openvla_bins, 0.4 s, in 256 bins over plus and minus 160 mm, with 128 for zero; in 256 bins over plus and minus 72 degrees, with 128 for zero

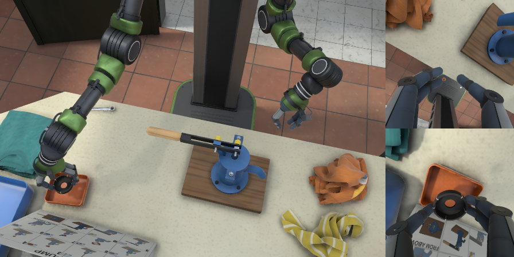R -437 182 1254, 6 59 80, 93 -32 17, 56, tips 0 -37 145, 12 36 147, -12 37 147. L 316 -14 1278, -6 63 77, -97 16 -20, 26, tips 0 22 145, 12 -21 147, -12 -21 146. Camera 1277, 1 -46 -89

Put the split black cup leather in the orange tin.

128 129 129 128 128 128 84 128 128 128 128 128 128 128 128 128 128 128 128 128 128 128 54 128 128 128 128 128 128 128 128 128
